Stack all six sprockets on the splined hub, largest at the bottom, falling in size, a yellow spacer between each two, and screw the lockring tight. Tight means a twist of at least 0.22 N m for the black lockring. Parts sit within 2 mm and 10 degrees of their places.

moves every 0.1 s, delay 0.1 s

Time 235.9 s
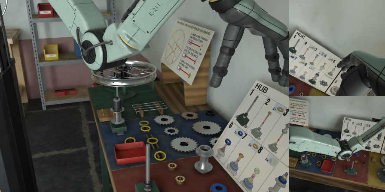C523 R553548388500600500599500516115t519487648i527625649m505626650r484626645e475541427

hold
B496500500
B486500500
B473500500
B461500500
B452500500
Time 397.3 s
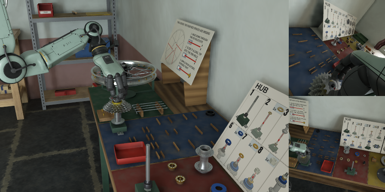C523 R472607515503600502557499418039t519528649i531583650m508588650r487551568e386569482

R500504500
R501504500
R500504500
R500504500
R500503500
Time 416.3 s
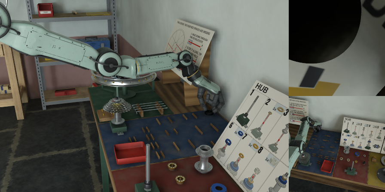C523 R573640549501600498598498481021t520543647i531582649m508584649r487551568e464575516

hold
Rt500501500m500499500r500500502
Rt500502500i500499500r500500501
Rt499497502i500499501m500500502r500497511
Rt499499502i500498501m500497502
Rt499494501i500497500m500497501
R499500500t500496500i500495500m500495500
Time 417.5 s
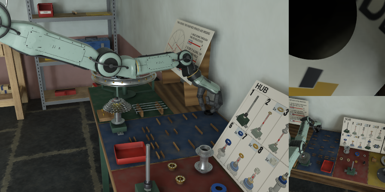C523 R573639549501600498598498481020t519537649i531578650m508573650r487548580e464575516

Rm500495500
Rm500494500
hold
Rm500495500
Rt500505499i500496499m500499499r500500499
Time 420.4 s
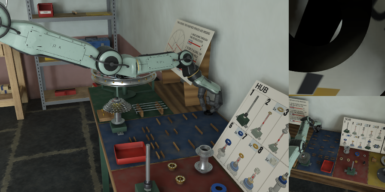C523 R574640549501600498598498481014t519539649i531574650m509570650r487548579e465573516

Rm500495500
Rt500502500i500498500m500499500
Rt501508498i499495498m499498498r500500499
Ri499496499r500500497
Rr500500496
hold
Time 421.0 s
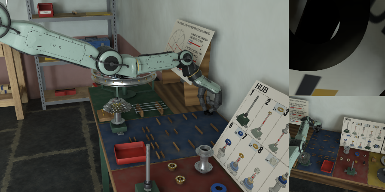C523 R574639549501600498598498481008t520542648i531572650m508565648r487548578e465573516

Rt500502500i500498499m500499500r500500497
R499501499t500503500i500498499r500501497
Rt500504499i500497499m500498499r500500497
R500500500m500498499r500501497
Ri500498500m500498500r500501497
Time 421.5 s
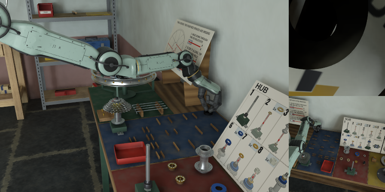C523 R574640549501600498598498481000t520547647i530568649m508564648r487549573e464574516

Rt500502500m500498500r500501497
Rt500504500i500498500m500498500r500501497
Rt500504499i500498499m500498499r500501498
Rt500504498i500497499m500497499r500501498
Rt500503499r500501499
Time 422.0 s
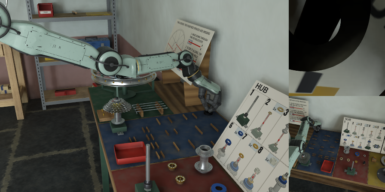C523 R574640549501600498598498481000t521551646i530565648m508562648r487551568e464574516

Rt499492503i500505502m500503502r500500501
Rt499496503i500502502m500501502r500497512
Rt499492502i500506502m500510502r500498508
R500499500t499490501i501509501m500512501r500499507
R499498500t499484500i501515500m500514500r500500504
R497497500501500501500t500481500i500514500m500512500
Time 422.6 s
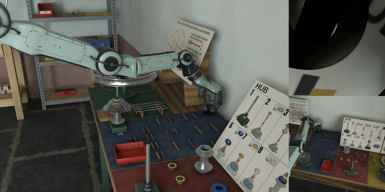C523 R574639549501600498598498481012t519541648i531573650m508572650r487549577e464574516

R497497500i500510500m500511500
R498499499501500500500t500491500i500508500m500511500
R499500500t500493501i500509500m500511500
hold
hold
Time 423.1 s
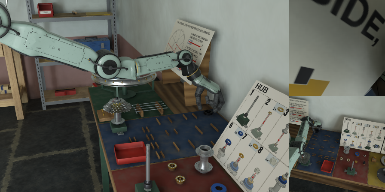C523 R573638549501600500598499481049t519522649i531590650m508590650r487548580e463577515

Rt500499500
hold
R500501500
R500503500500499500500
R500505499500498500500
R499506499500498500500
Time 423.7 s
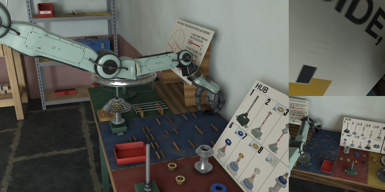C523 R573639549501600500598499482053t519521649i531592650m508592650r487548580e463576515

R499505499
R499504500500499500500
R500504500
R500504500
R500503500
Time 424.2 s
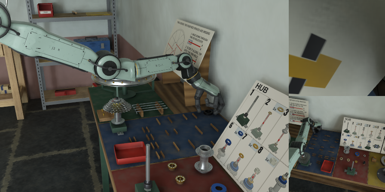C523 R573642549501600500599499484053t519521649i531592650m508592650r487548580e463577515

hold
hold
Rt500503500i500497500m500497500
Rt500506500i500495500m500495500
Ri500495500m500495500
Ri500495500m500495500
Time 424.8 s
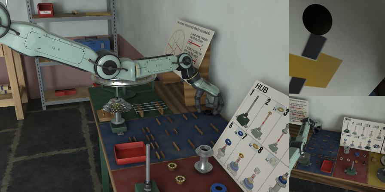C523 R572642549500600500599500484048t519522649i531589650m508588650r487548580e463577515

Rt501506500i500495500m500495500
Ri500495500m500495500
Rt501507500i500495500m500494500
Rt500508499i500495500m500494500
Rt500508499i500494500m500494500
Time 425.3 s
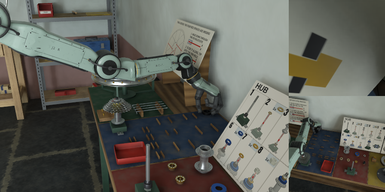C523 R572642549500600500599500484038t519524650i531582650m508581650r487548580e463577515

Rt500505499i500499500m500499499
Rt501509498i499498499m500497498r500500499
Rt501514497i499496498m500496497r500500496
Rt501516497i499495498m500494498
Rr500500496
Rr500500497
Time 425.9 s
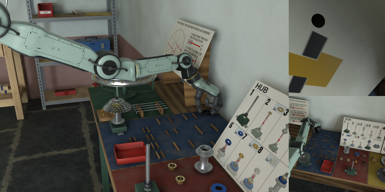C523 R572642549500600500599500484035t519526649i530580650m508579649r487548577e463577515

Rr500500497
Rr500500497
Rr500501497
R501501499
R501500499r500501497
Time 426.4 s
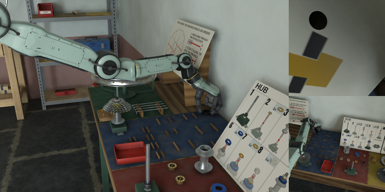C523 R572642549500600500599500484035t519526649i530580649m508579650r487549572e463577515

R501499500
R500498500i500494499r500501497
R499496500
R499495500
R499492500i499494499r500501499
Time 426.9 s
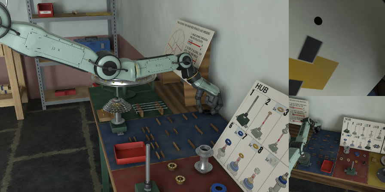C523 R572641549501600500599499484034t519527649i531580650m508580650r487550568e463578515

R498489499
R496486499
R496485499
R498491500
hold
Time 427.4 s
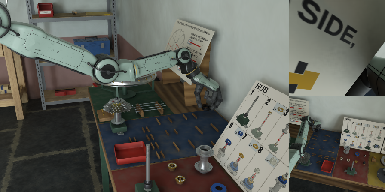C523 R571635549501600500599499484034t519527649i531580650m508580650r487551567e461581514

R500500500
hold
hold
R500496500e500497500
R500491500e500492500
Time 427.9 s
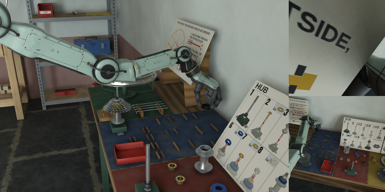C523 R571634549501600500599499484034t519527649i531580650m508580650r487551567e461580514

R500486500e500486500
R500482499e500482499
R500478499e500481500
R500476500e500481500
R500479500e500482500
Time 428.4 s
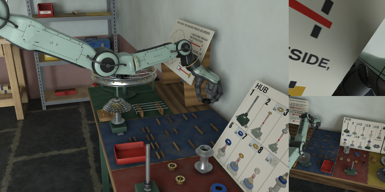C523 R571626549501600500599499484034t519527649i531580650m508580650r487551567e461573514

R500481500e500482500
R500482500e499482500
R500482500e499482500
R500482500e499482500
R500482500e499482500
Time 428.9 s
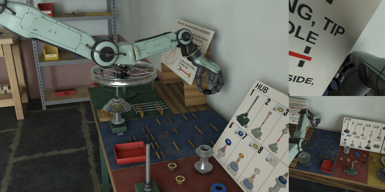C523 R571615549501600500599499484034t519527649i531580650m508580650r487551567e462563514

R500482500e499482500
R500482500e499482500
R500482500e500482500
R500481500e500482500
R500481500e499482500
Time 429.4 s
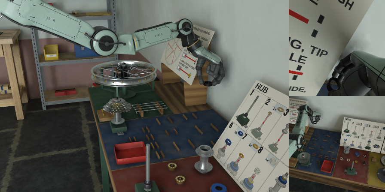C523 R571605549501600500599499484034t519527649i531580650m508580650r487551567e462553514

R500482500e499482500
R499483500e499482500
R499481500e499481500
R500480500e500480500
R500481500e500480500
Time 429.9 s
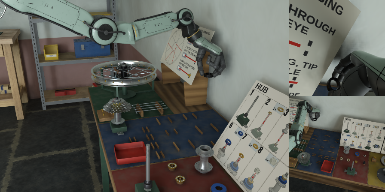C523 R571595549501600500599499484034t519527649i531580650m508580650r487551567e461543514

R500481500e500481500
R500480500e500482500
R500481500e500482500
R500482500e500482499
R500483499e500482499
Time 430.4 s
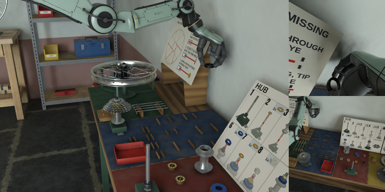C523 R571585549501600500599499484034t519527649i531580650m508580650r487551567e461533514

R500486499e499482499
R500492500e499486500
R500497500e499493500
hold
R500499500
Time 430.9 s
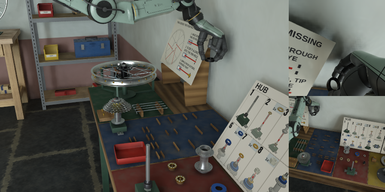C523 R571579549501600500599499484034t519527649i531580650m508580650r487551567e461525514

hold
hold
R491501497500495500500
R482503494500490500500
R474505491501487500500
R471504490501485500500
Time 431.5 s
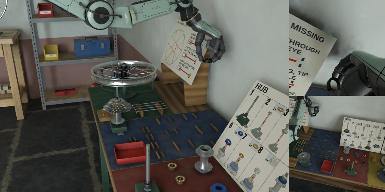C523 R567580548501600500600499492034t519527649i531580650m508580650r487551567e458532511

R466506488500482500500
R462507487500479500500t502513498i499493498
R457509486500477501500
R455510485500475501500
R453510484500474501500
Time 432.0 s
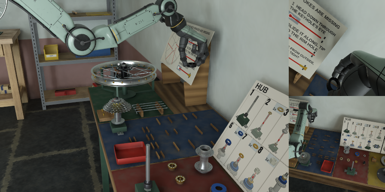C523 R548583541502600500596498527034t520527649i531580650m508579650r487551567e442552500

R452510483500474502500
R452510483500474502500
R453510484501474502500
R453511484501474502500
R452511484500474502500
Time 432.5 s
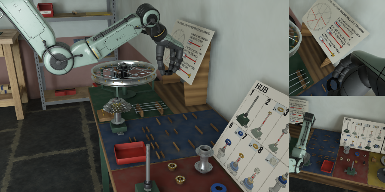C523 R522589533501600501573498569034t520527649i531580650m508579650r487551567e426564489

R452511484500474501500
R453511484500474501500t500513497
R453512484500474502500
R452513484500474502500
R454513484499475502500
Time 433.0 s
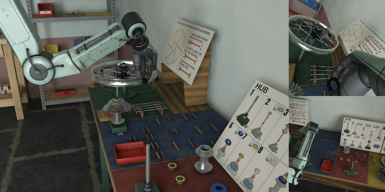C523 R496595524501600502532498595034t520527649i531580650m508579650r487551567e412570482

R457513486499476502500
R463513488500479501500
R470514490500483501500
R480515493500489502500
R491516497499495502500
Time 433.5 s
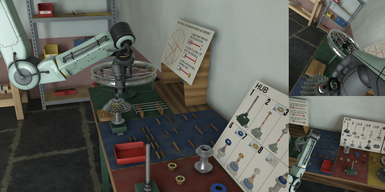C523 R475602517500600501492499600034t519527649i531580650m508579650r487551567e401573480

R498513499
hold
R500501500500500500500
hold
hold
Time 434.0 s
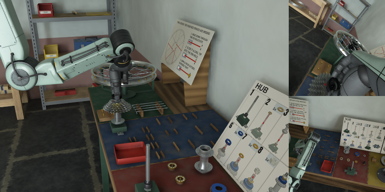C523 R472607516499600501488499599034t519527649i531580650m508579650r487551567e400574479

R500500499501500499500
R500501499501500498500
R499502499
R499502499
R500502500
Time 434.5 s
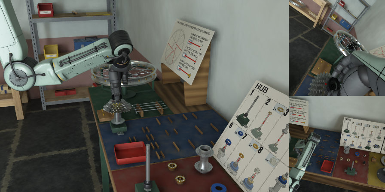C523 R472608516500600501488499599034t519527649i531580650m508579650r487551567e399574479

R501503500
R500503500
R500502500
R500501500
hold
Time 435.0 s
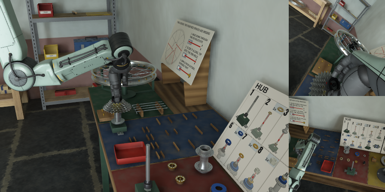C523 R472609516500600501488499599034t519527649i531580650m508579650r487551567e398574479

hold
R500500500500504500500
R500500500500509500500
R500500500500521500500
R500500500500533500500
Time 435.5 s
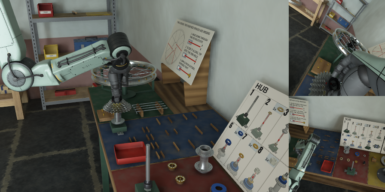C523 R472609516500600501494499600034t519527649i531580650m508580650r487551567e396574479

R500500500500538499500
R500500500500538499500
R500500500500537499500
R500500500500535499500
R500500499500532499500
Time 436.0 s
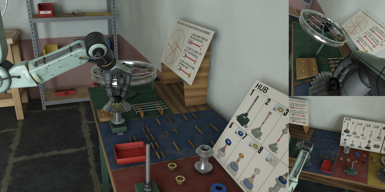C523 R473609516501600501558499582034t519527649i531580650m508580650r487551567e377575477

R500500499500530499500
R500500500500529500500
R500500500500528500500
R500500499500527499500
R500500500500527499500
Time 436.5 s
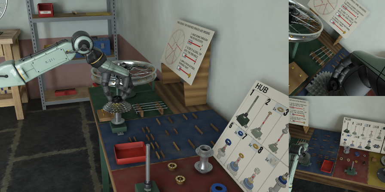C523 R473609515501600500593499537034t519527649i531580650m508580650r487551567e367574473

R500500500500528500500
R500500499500529500500
R500500499500530500500
R500500500499532501500
R500500500499534501500
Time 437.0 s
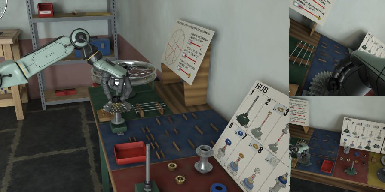C523 R473609515502600500599498484034t519527649i531580650m508580650r487551567e371575471

R500500500500536500500
R500500499500537500500
R500500499500538501500
R500500500500534501500
R500500500500519501500
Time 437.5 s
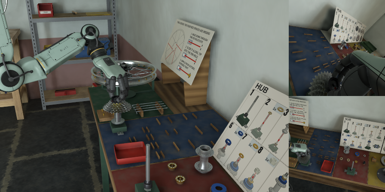C523 R472609515502600499566498425034t519526649i531580650m508579650r487551567e385575482

R500500500500506501500t503513498
hold
hold
R501500500500499501500t501509499i499496499m500496499
R501500500500497501500t500502500i500499500m500499500
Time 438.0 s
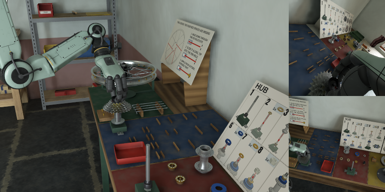C523 R472609515501600499552499414034t520527649i531580650m508579650r487551567e389575485

R500500500500494500500t499500500i500501500m500501500
R500500500500490500500t499500500
R500501500500477500500t499499500i500501500m500501500
R500501500500464500500i500501500m500501500
R499500499500460499500t500497500i500503500m500503500
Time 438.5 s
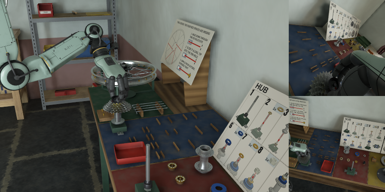C523 R473609515500600499568499426037t519525649i531581650m508581650r487551567e385575482

R499499499500461499500t500497499m500503500
R499499499501465499500t500498499r500500501
R500500500501468499500t500501500i500502500m500503500r500498506
R500500501501470499500t501503500
R500500500501471499500t501504500r500499506
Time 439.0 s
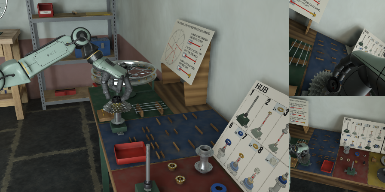C523 R473609515501600499599499487044t519522648i531585650m508585650r487551569e371575472

R500500499500471499500r500499507
R500500500500472500500r500499506
R500500500501473500500
R500500500501473500500r500500502
R500500500500472500500
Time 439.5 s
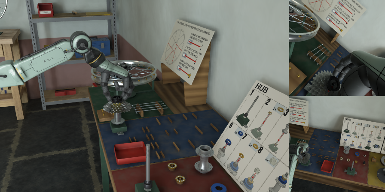C523 R472609515501600500592499540041t519526648i531586650m508586650r487548579e367574473

R500500500500471500500
R500501500500469501500
R500501500500467501500
R501501500500463501500
R501501501500459501500
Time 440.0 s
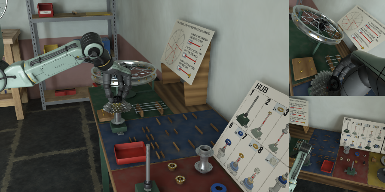C523 R472610515502600500555499584041t519526648i531586650m508586650r487549580e377575477

R500500501499457501500
R500500500499460501500
R500500500499475502500
hold
R499500500500499501500
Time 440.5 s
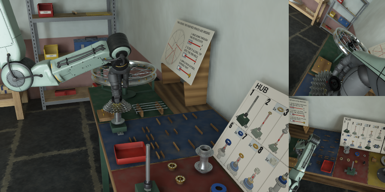C523 R473610515501600500489500599041t519526648i531586650m508586650r487549580e397574479

hold
hold
R500501500500501500500t500501500i500498500m500497499
R500501500500502500500t500504500i500495500m500494499
R500501500499504500500m500495500
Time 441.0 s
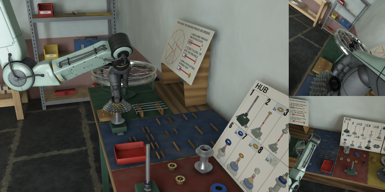C523 R472610515500600501489499599041t519526648i531585650m508586650r487549580e398574479

R500500500499509500500t500504500i499500500m500496500
R500501500500523500500i499498499m500499499
R500501500500536500500t502510498i499495499m500496498r500500497
R499500500500541500500t502517496i499491498m500493497r500500496
R498500500500540499500t503517496
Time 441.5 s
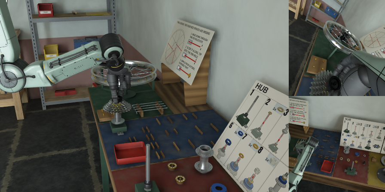C523 R473610515500600500522500598036t519528649i531583650m508582649r487549579e388575478

R499500500500537499500t503518496i499491498m499492498r500500497
R499500501500534499500r500500497
R499500501500532499500r500500497
R499500501500530499500r500500497
R500500501499529499500r500501497
